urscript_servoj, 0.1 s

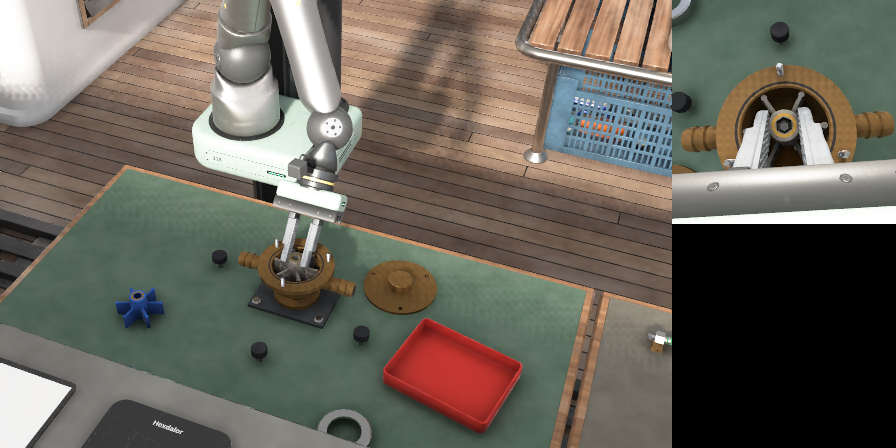R joints -44 20 4 122 -79 31 -64, 468 307 95, 66 0 -75, 0 -100 0, 24. Torso joints 343. Camera 1408 740 1081, -70 -27 -66, -37 93 1
servoj([-0.7720, 0.3572, 0.0649, 2.1314, -1.3701, 0.5415, -1.1231])
rq_move(199)
set_torso([0.343])

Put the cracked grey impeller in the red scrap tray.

servoj([-0.7560, 0.3163, 0.0831, 2.1227, -1.2963, 0.5563, -1.2120])
rq_move(253)
